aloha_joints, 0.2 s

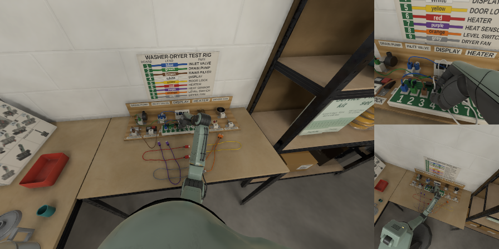R joints 28 26 97 31 -85 9, 704 -155 877, 19 49 -85, 95 -32 3, 0, tips 21 43 148, 22 71 149, 8 54 76, -13 51 68. Torso joints 535. Base. Head -17 46. Camera 107 -24 1516, 67 -20 -72, -29 -96 0
[0.486, 0.459, 1.699, 0.539, -1.482, 0.163, 0.00, 0.021, 0.043, 0.148, 0.022, 0.071, 0.149, 0.008, 0.054, 0.076, -0.013, 0.051, 0.068, 0.535, 0.000, 0.000, 0.000, -0.296, 0.800]

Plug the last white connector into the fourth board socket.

[0.486, 0.456, 1.699, 0.538, -1.482, 0.162, 0.01, 0.021, 0.042, 0.148, 0.022, 0.071, 0.149, 0.008, 0.054, 0.076, -0.013, 0.051, 0.068, 0.535, 0.000, 0.000, 0.000, -0.296, 0.801]
